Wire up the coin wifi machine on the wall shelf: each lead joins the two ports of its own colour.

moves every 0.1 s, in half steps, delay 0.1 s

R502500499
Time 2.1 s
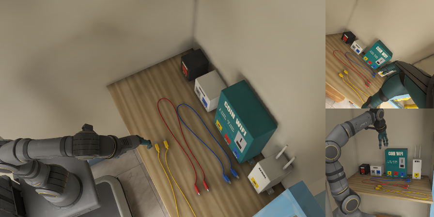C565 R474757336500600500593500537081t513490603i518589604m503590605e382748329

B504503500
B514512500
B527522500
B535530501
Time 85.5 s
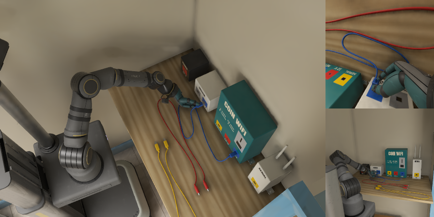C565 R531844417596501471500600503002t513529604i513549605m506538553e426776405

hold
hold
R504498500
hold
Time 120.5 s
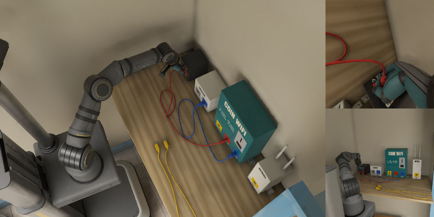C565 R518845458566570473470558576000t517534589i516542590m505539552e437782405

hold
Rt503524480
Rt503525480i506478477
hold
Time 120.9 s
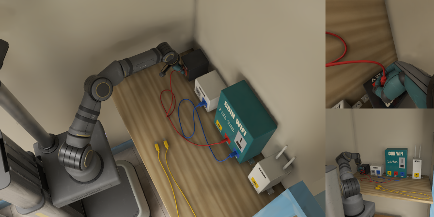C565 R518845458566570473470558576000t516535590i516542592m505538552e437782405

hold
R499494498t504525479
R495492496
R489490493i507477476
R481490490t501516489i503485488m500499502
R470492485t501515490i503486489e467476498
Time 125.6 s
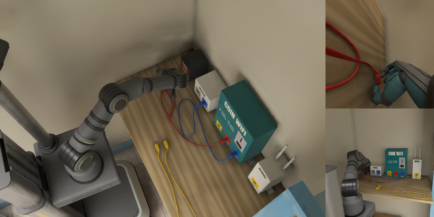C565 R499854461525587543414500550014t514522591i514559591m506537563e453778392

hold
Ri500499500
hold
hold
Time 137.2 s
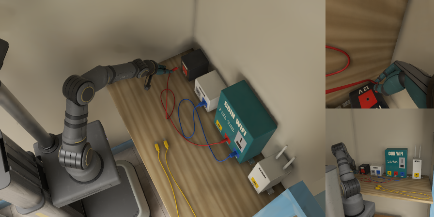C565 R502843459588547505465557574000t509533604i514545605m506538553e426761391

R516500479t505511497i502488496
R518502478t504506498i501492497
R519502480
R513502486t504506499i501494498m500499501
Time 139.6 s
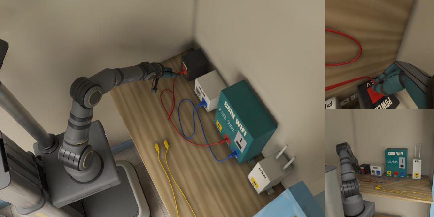C565 R509843456588548505464557574000t512530605i514545606m506538553e432761389

hold
R504498502
R503498505
R502498508
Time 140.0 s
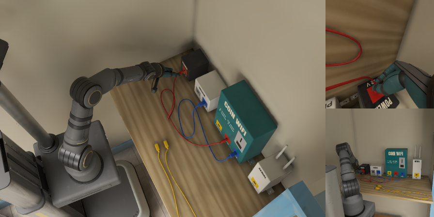C565 R509843456588548505464557574000t512530605i514545605m506538553e432761389

R502500508
R504500507
R506500506
R507498505
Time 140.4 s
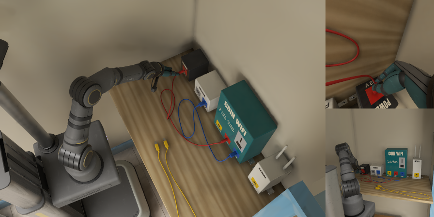C565 R508843457588548505465557574000t512530605i514545605m506538553e432761390

R509498504
hold
hold
hold
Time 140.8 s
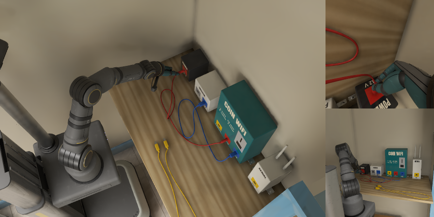C565 R509843457588548505464557574000t513530605i514545605m506538553e432762391

R508500502t501518493i503484493
R511500503t502520492i504482492
R514500504
R516498504
R518498503
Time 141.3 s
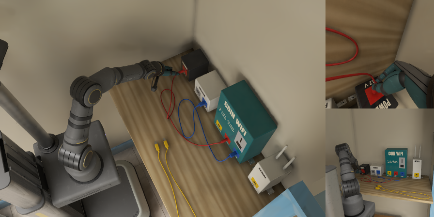C565 R509843458588548505464557574000t514531605i514545606m506538553e432762391

R518498503
R520498502
R520498502
R520498502
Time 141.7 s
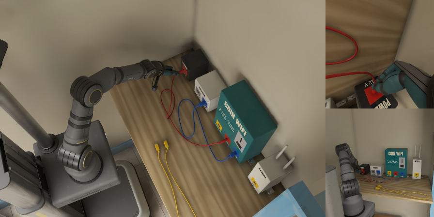C565 R509843458588548505464557574000t515531605i514545606m506538553e432762391

hold
hold
R502500499500500500500
hold
hold
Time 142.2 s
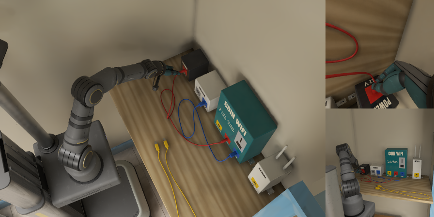C565 R510843458588548505464557574000t514531605i514545606m506538553e433762391

R504500500
R502500499
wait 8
R507498500t501517494i503484493
R513498502502500499500t500507497i501494497m500499503
Rt499495499i500507499m500498505
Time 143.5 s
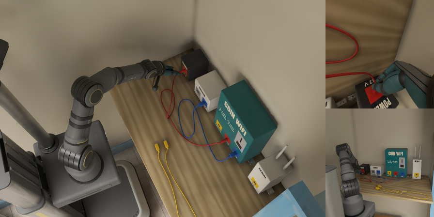C565 R510843458588548505464557574000t514531605i514545606m506538553e433762391

R512498500t499490500i499512500m500499508
R509498499t498489500i499513500
R499498498i499510500
R478484499t499497500i499503500m500500502
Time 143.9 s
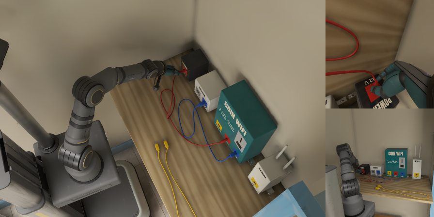C565 R511843458588547506464557574010t513523604i513555605m506536561e434763391

R458468494501502502500t500501500
R443450477510512513500t500501500
R438440457518524524500i500499500
R451442431527536535500
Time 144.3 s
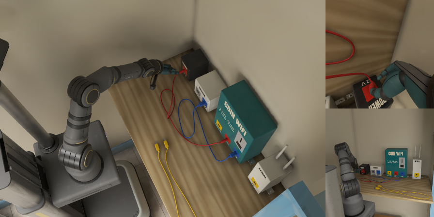C565 R506839458587549505465556575014t513521604i512559605m506536562e429760389

R467454410532542544500
R485466401535546549500
R495476399536546551500
R502482402536548551500
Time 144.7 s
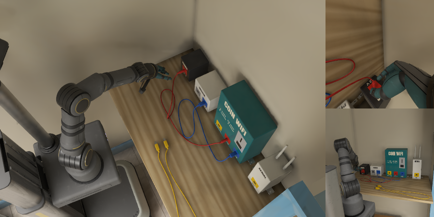C565 R499832445575566497472536589014t513521604i512558605m506536562e425751376

R505486405536548551500
R507488408538548550500
R510490409538548550500
R511492411538546550500
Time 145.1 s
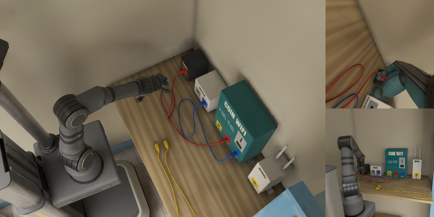C565 R499830428550586496494508599014t512521604i512558605m506536562e425747362

R511494411535546549500
R512496412536548551500
R512498412536548551500
R512500412538548550500
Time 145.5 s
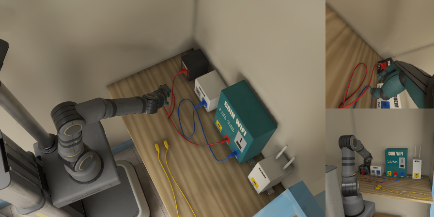C565 R499830415525597505520490597014t512521604i512558605m506536562e424746357

R511502411537548548500
R511504411537548548500
R512506408536548551500
R514508407536548551500
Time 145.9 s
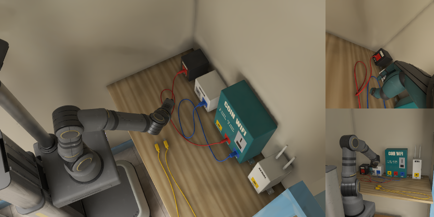C565 R500830403504598520545481587014t512521604i512558605m506536562e425746355

R513510405536546551500
R511512402538546550500e542510513
R511516399538548550500
R511522395537548548500
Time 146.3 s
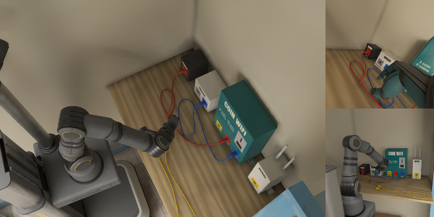C565 R501831387484589543574482565014t512521604i512558605m506536562e432748356

R512530392535546549500
R510538400532542544500
R509542412526536538500
R506544434520526528500
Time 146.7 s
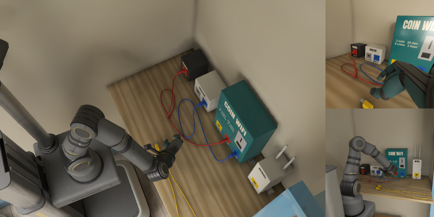C565 R502835373476575562589492544014t512521604i512558605m506536562e441751358

R504542454514518520500
R502534476509510511500
R500524488
R501514495
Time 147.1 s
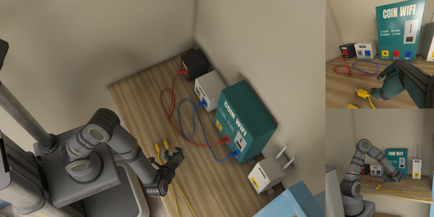C565 R503841364475565572595500532014t512521604i512558605m506536562e451757357

R501508497
hold
hold
hold
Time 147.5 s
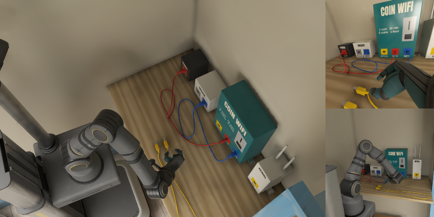C565 R503843364476564572595501531014t512521604i512558605m506536562e452758357

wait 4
R501500502
hold
hold
R492508514
R484516528500496500500
R475528542500494500500
R474534547500494500500
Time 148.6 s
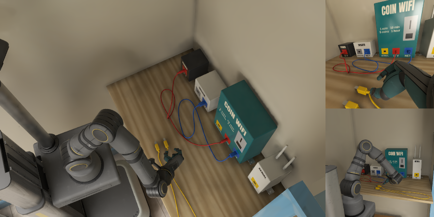C565 R502844366475564572595500532014t512521604i512558605m506536562e452758358

R478536542500496500500
R484534532
R490526519
R495518512
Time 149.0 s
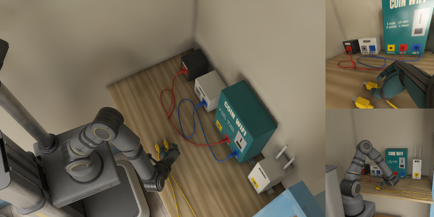C565 R498849372473564572594500534014t512521604i512558605m506536562e453759359

R499510505
hold
hold
hold
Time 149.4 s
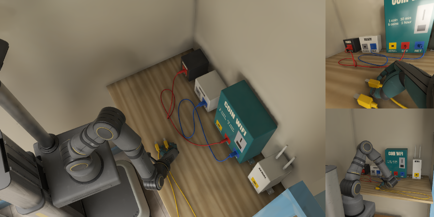C565 R498852373473564572594500534014t512521604i512558605m506536562e454760360

Rt500502500i500497500
Rt500504500i500495500
Rt500504500i500495500
Rt500504500i500495500
Rt500504500i501495500
